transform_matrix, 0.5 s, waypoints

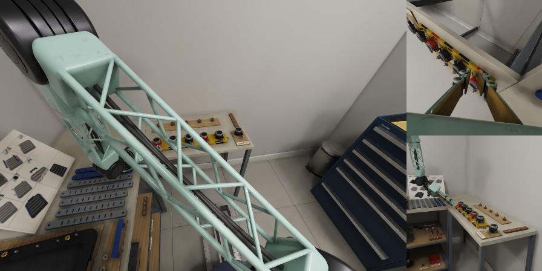R 746 363 66, 71 -40 -58, 0 82 -57, 23. Base. Camera 62 196 780, 72 -13 -68, -17 -99 0
matrix: -0.705 -0.004 0.709 0.746 -0.406 0.822 -0.400 0.363 -0.581 -0.570 -0.581 0.066; gripper: 0.023
base: 0.000 0.000 0.000

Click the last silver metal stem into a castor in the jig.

matrix: -0.708 -0.001 0.706 0.718 -0.403 0.821 -0.404 0.369 -0.579 -0.571 -0.582 0.136
